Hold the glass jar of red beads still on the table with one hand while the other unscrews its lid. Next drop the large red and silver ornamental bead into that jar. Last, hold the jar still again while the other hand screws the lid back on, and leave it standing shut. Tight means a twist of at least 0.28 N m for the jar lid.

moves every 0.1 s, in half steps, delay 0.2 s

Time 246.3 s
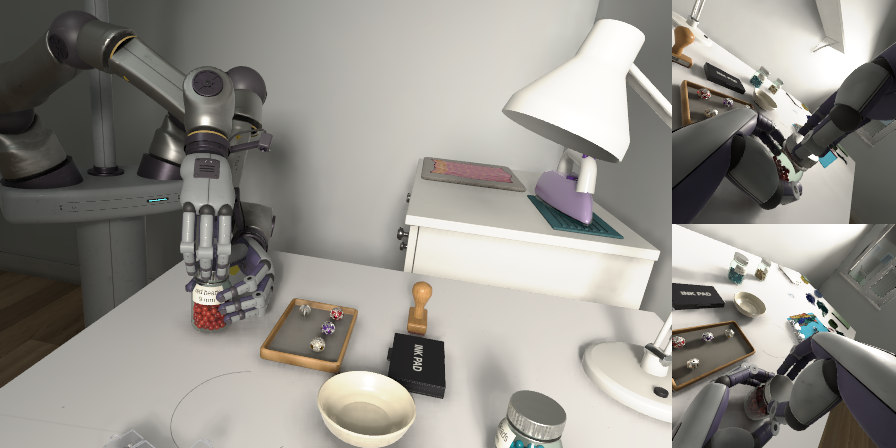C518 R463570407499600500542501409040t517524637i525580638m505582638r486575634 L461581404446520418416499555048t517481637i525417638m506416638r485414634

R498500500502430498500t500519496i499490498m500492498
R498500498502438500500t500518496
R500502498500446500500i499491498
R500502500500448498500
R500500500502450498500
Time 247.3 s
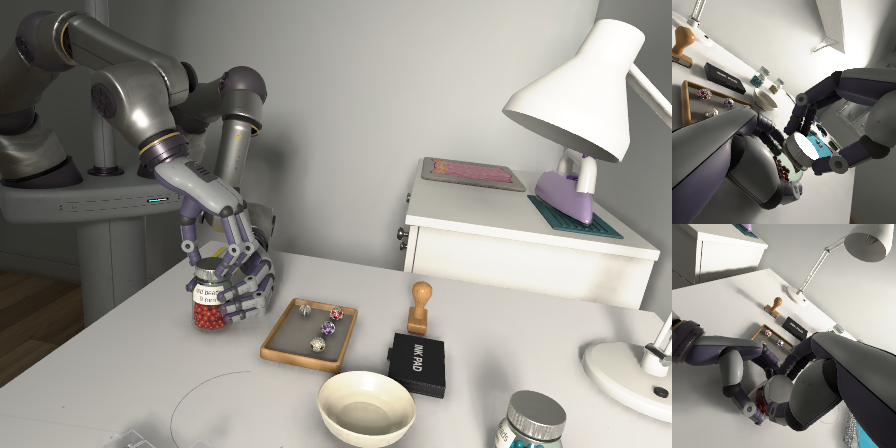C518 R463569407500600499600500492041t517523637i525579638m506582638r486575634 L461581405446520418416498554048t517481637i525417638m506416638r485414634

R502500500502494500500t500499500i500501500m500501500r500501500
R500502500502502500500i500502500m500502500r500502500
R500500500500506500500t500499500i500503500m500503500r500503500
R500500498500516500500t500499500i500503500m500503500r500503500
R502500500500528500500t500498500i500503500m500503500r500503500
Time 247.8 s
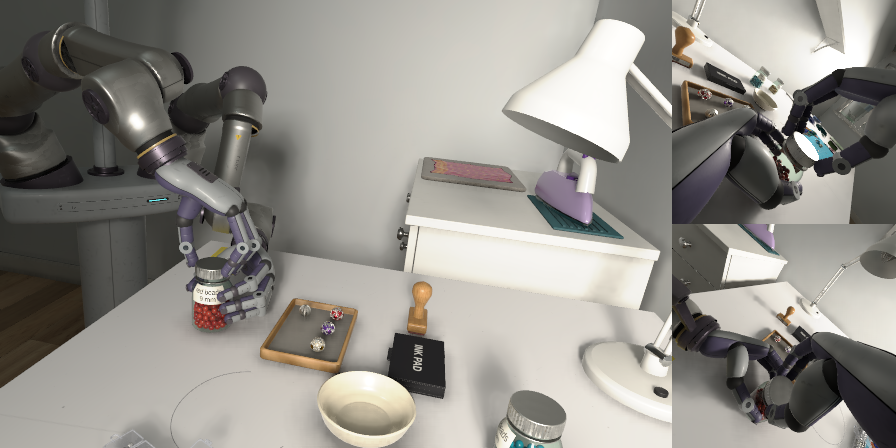C518 R463569407500600500600500494047t517519637i525582638m505584638r486578634 L461581405446520418416499555048t517481637i525417638m505416638r485414634

R500502498500542500500m500501500
R500500498500554502500
R500498498498556502500t500499500r500503500
R502498500498554500500i500501500r499506500
R502498500498552500500t499500500
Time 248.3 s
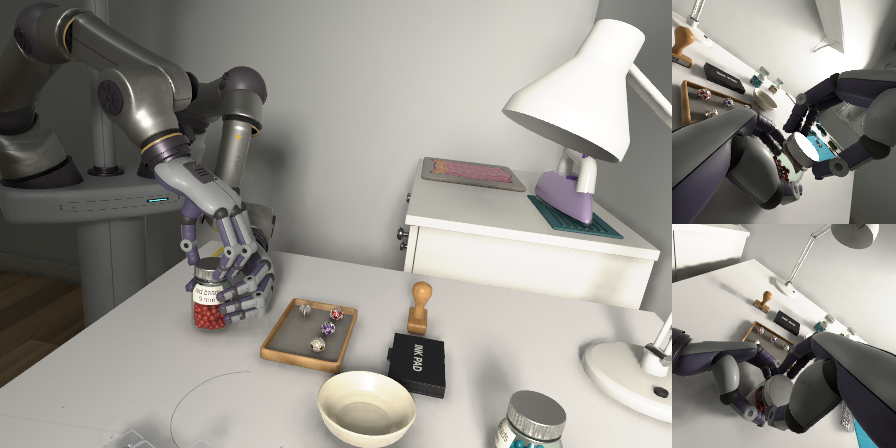C518 R463570407499600501590501457051t517518637i525584638m505586638r486581634 L461581405446520418416499555048t517481637i525417638m506416638r485414634

R502498500498552500500
R502500498498562498500
R502500498498578498500
R502500498498586500500
R503498496498584500500
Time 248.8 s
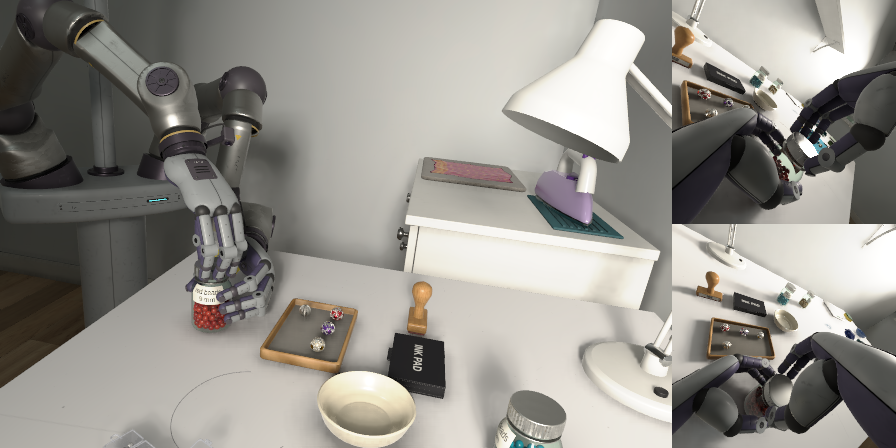C518 R463569407500600501546501411051t516517637i526585638m505586638r485586634 L461581405446520418416499555048t517481637i525417638m505416638r485414634

R500500498498578500500
R500500500500564502500t500503500i500499500m500499500r500497500
R500502502502546502500t501509499i500496500m500497499
R499502504500526500500t500505500i500495500m500495500r500495500
R498502502500514500500t500504500i500495500m500495500r501494499 Lt499464490i499521495r501508498
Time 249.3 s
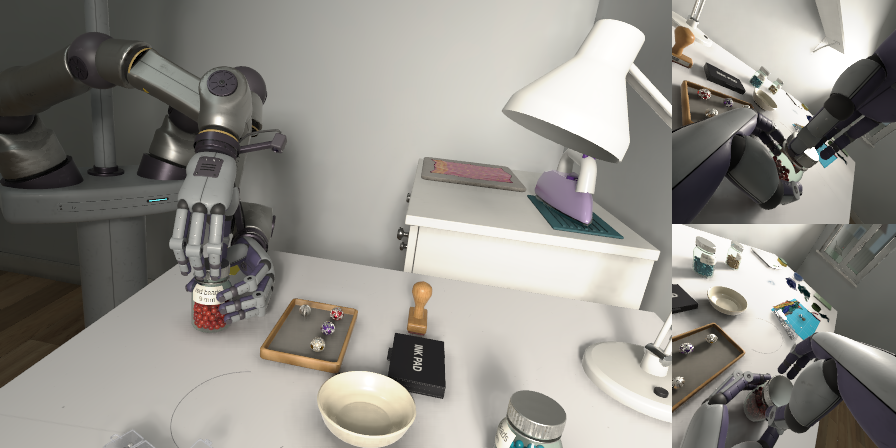C518 R463569406500600500492500400047t517520637i525583638m505585638r485584634 L461581405446520418416499555048t517481637i525417638m506416638r485414634

Rt500504500i500497500m500499500
R500502502t502519496i499491498m500496498
R502500500500492502500t503531491i499483496m500492497
R500500500500482500500t503532490i499481495m500490497
R498500498500464500500i498480495m500488497r500498500
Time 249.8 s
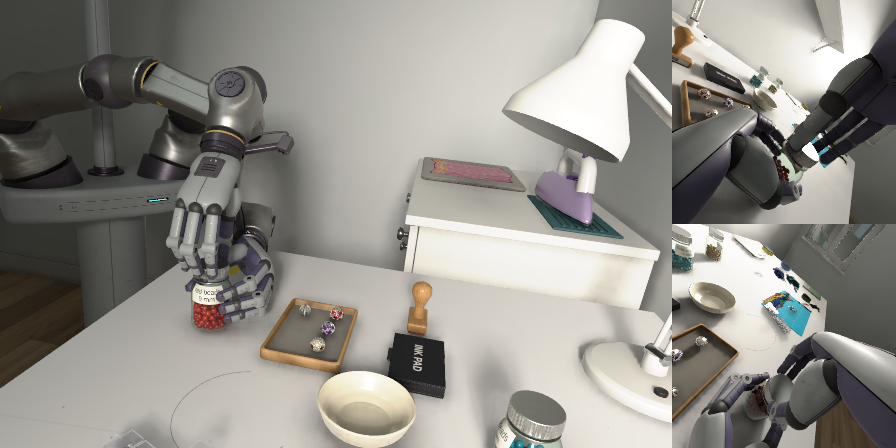C518 R463569407499600500490500400040t517525636i525581638m506584638r486578633 L461581405446520418416499555048t517481637i525417638m505416638r485414633

R500500498500444500500t502529491i498481495
R500500498500432500500t502527492i499482496m500489497
R498500500502428498500t502525493i499484497m500490498
R498500500502426498500t501523494i499486497m500491498
R500500498502426498500t501521494i499487497m500492498
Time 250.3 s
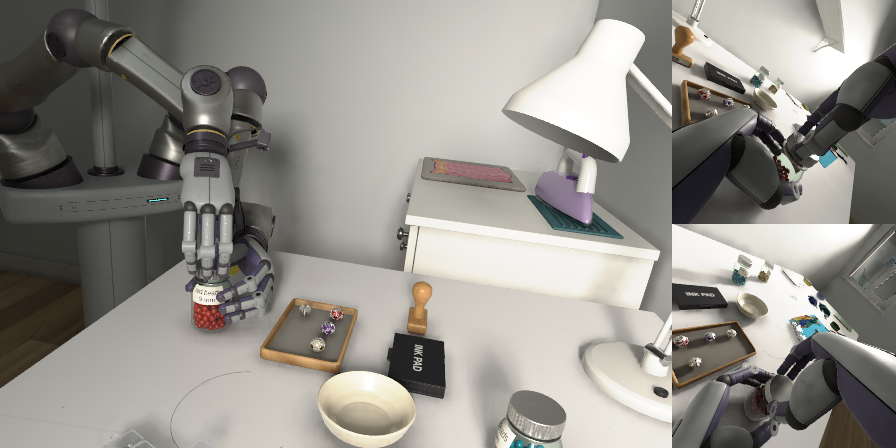C518 R463569407499600500538500407040t517525637i525580638m506583638r486576633 L461581404446520418416498555048t517481637i525417638m505416638r485414633

R500502498502430500500t501519495i499489497m500493498
R498502498500440500500t501518496i499490498 L500502502500500500500
R498502500500446498500t501519496m500494499
R500502498502450498500t500522495i499489498
R500502498502448500500t500523495
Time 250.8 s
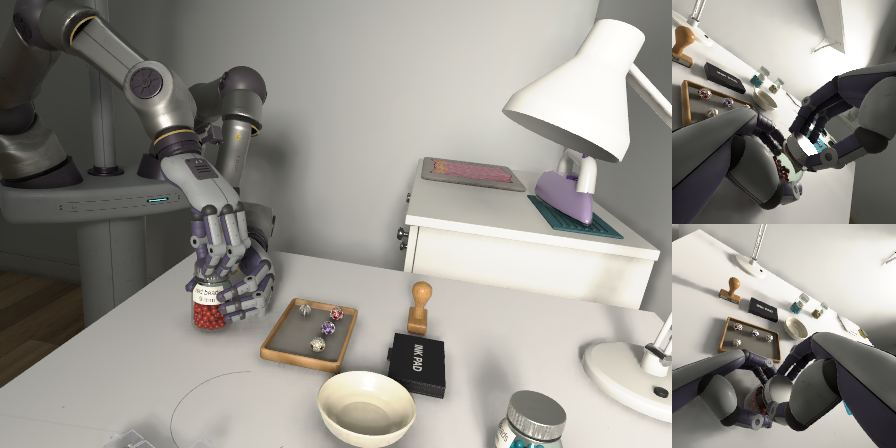C518 R463569407499600500583501445041t518523637i525580638m506582637r486576633 L461581405446520418416498555048t517481637i525417638m506416638r485414633

R500502500500442500500
R502502502500442498500t500522495m500494498
R504502501502448498500
R502500500502462498500t501527493i499486497m500492498
R502498500500480498500t501530491i499484496m500491497
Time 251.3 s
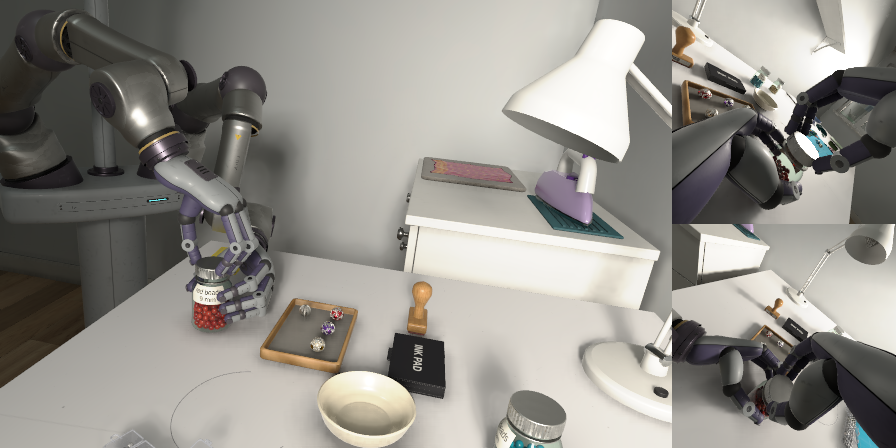C518 R463569407499600500599501490041t517523637i525579638m505582638r486576633 L461581405446520418416498554048t517480637i525417638m506416638r485414633

R502496500 L498502500
R502492498t501530491
R502492498
hold
hold
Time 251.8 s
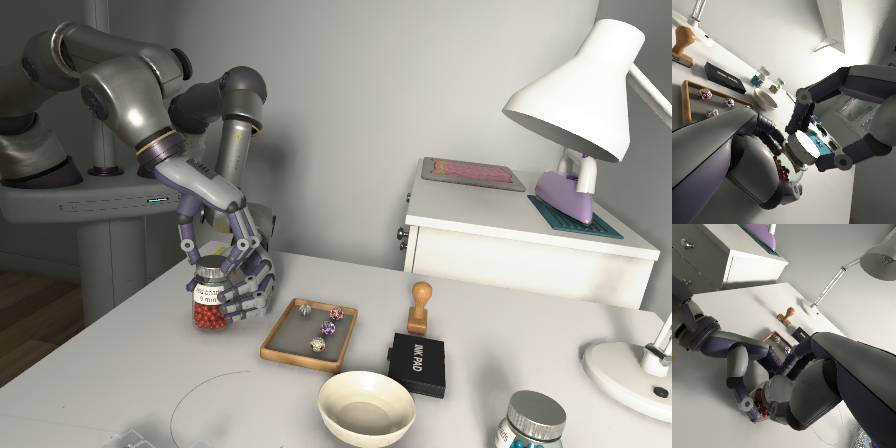C518 R463568407500600500600500498040t516524637i525579638m506582638r486576633 L461581405446520418416498555048t517481637i525417638m505416638r485414633

hold
Rt502528492i499485497
R502496498t503530491i499484496m500490497
R500492500t503535488i499481495m500488496
R498486500 Lt498470492i499518496m500511497r501506499
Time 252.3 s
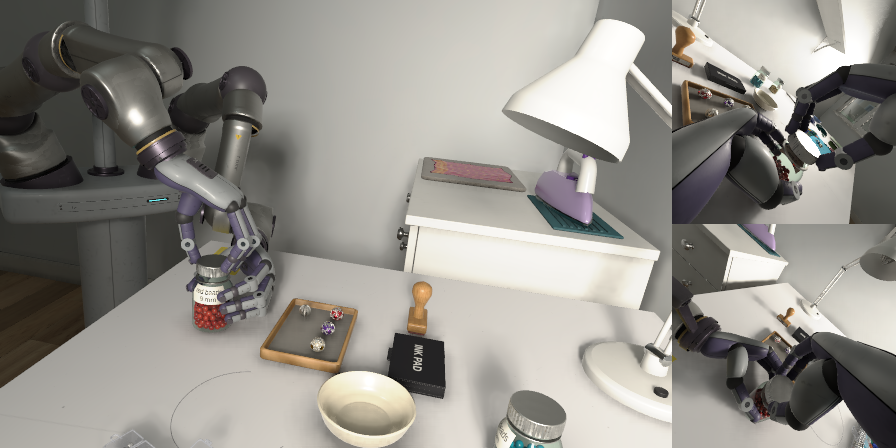C518 R463568407500600500600500498040t516524637i525579638m505582638r486576633 L461581405446520418416498555048t517481637i525417638m505416638r485414633

R498474500 Lt499487498i500508499m500505499r500502500
R496466499m500487496 L500500500t501500500i500499500m500499500r500499500
R480464490i498480495 Lt500501500i500499500r500499500
R460468478 Lt500501500i500498500m500498500r500498500
R444480466 L500498500t500501500i500498500m500498500r500498500
